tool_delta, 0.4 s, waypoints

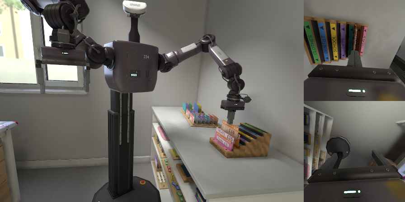R -267 64 469, 0 100 0, -81 0 -59, 110. L 447 253 792, 0 100 1, -99 0 -14, 0. Base. Camera 1198, 1 19 98, 100 -4 0

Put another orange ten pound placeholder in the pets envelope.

R500500500 L500497517500500500500 B500500500
